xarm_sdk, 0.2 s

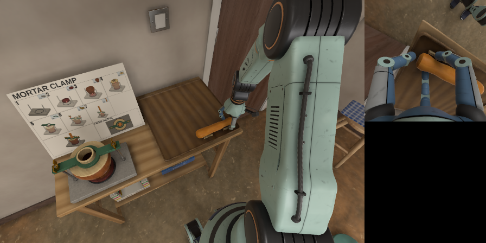R 399 -212 31, 0 -2 -100, -8 100 -2, 46, tips 0 -31 147, 27 16 147, -26 15 147. Base. Camera 39 183 706, 54 -22 -82, -38 -93 0
arm.set_servo_cartesian([399.4, -212.4, 30.9, -178.9, 0.1, -175.6])
arm.set_gripper_position(274)
arm.move_thumb(0.0, -30.8, 146.7)
arm.move_index(27.0, 15.8, 146.7)
arm.move_middle(-26.4, 15.4, 146.5)
base.move(0.0, 0.0, 0.0)

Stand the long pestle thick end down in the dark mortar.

arm.set_servo_cartesian([399.2, -212.8, 27.2, -178.9, 0.1, -175.6])
arm.set_gripper_position(277)
arm.move_thumb(0.0, -31.0, 146.7)
arm.move_index(27.1, 16.1, 146.8)
arm.move_middle(-26.4, 15.4, 146.8)
